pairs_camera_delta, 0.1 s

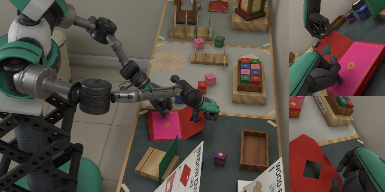R 221 92 1800, -2 77 64, 88 -29 37, 6, tips 18 32 106, 18 63 108, 6 43 74, -10 40 66, -21 39 60. L 75 73 1894, 25 82 51, -86 -5 50, 0, tips 36 -82 88, 17 -48 125, 6 -44 74, -10 -40 66, -22 -38 60. Base. Camera 1262, -2 -78 -63

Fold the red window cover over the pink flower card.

R: position x=-27 y=-12 z=-11 rotation rx=+0.0 ry=-0.6 rz=+0.3 grip=-3 thumb thumb_x=+0 thumb_y=+1 thumb_z=+0 index index_x=+1 index_y=-5 index_z=-2 middle middle_x=+0 middle_y=+0 middle_z=-1 little little_x=+0 little_y=+0 little_z=+0 | L: position x=-1 y=+9 z=+10 rotation rx=+0.8 ry=-0.8 rz=+0.7 thumb thumb_x=-1 thumb_y=-1 thumb_z=-1 index index_x=+0 index_y=+3 index_z=-1 middle middle_x=+0 middle_y=+0 middle_z=+0 ring ring_x=+0 ring_y=+0 ring_z=+0 little little_x=+0 little_y=+0 little_z=+0 | base forward=+0 left=+0 turn_left=+0.0
